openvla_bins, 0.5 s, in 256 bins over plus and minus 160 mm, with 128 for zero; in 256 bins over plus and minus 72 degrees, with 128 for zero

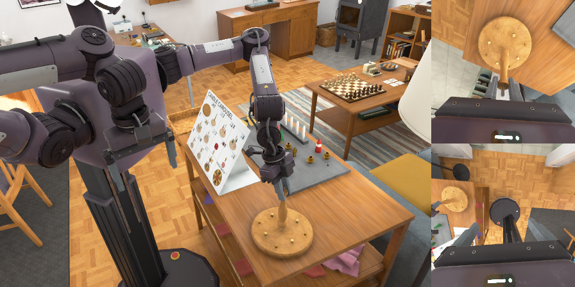R -146 63 650, 9 82 57, -85 36 -39, 110. L 213 156 938, 31 88 36, 69 -47 56, 22. Base. Camera 1651, -9 -82 -57

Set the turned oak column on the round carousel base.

128 128 128 128 128 128 255 128 134 133 128 128 128 0 128 128 128
